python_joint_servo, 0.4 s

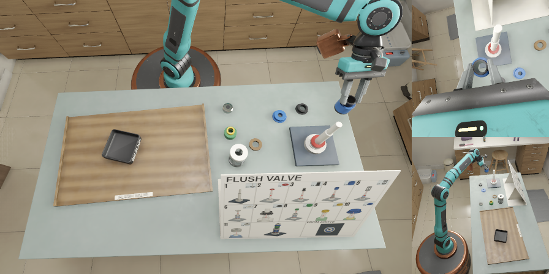R joints -20 12 77 -27 72 -123, 835 181 1079, 45 -29 -84, -55 -84 0, 32. Base. Camera 868 -363 1688, -31 20 -93, 60 80 -3
arm.servo_j([-0.351, 0.207, 1.339, -0.469, 1.262, -2.143])
arm.gripper.move(0.032)
base.move(0.000, 0.000, 0.000)

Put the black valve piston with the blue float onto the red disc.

arm.servo_j([-0.233, 0.244, 1.157, -0.419, 1.339, -2.313])
arm.gripper.move(0.021)
